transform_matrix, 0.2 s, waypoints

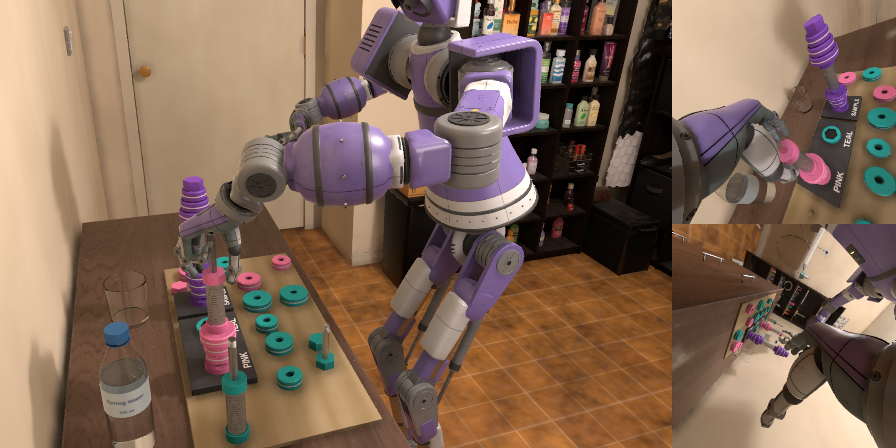R 329 -352 204, 94 30 -15, -30 95 0, 96, tips 15 -12 123, 21 106 124, 4 106 125, -13 107 122. L 578 305 209, 0 0 -100, -75 66 0, 48, tips 15 -15 124, 24 -79 126, 6 -78 126, -10 -40 66. Base. Camera 666 1133 677, -30 -85 -42, -95 32 3
right matrix: -0.140 -0.299 0.944 0.329 -0.043 0.954 0.296 -0.352 -0.989 0.001 -0.146 0.204; gripper: 0.096; thumb: 0.015 -0.012 0.123; index: 0.021 0.106 0.124; middle: 0.004 0.106 0.125; ring: -0.013 0.107 0.122
left matrix: -0.661 -0.750 0.000 0.578 -0.750 0.661 -0.002 0.305 0.002 -0.001 -1.000 0.209; gripper: 0.048; thumb: 0.015 -0.015 0.124; index: 0.024 -0.079 0.126; middle: 0.006 -0.078 0.126; ring: -0.010 -0.040 0.066
base: 0.000 0.000 0.000

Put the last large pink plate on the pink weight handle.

left matrix: -0.655 -0.756 0.000 0.576 -0.756 0.655 -0.002 0.304 0.002 -0.001 -1.000 0.234; gripper: 0.066; thumb: 0.015 -0.004 0.124; index: 0.024 -0.090 0.126; middle: 0.006 -0.089 0.126
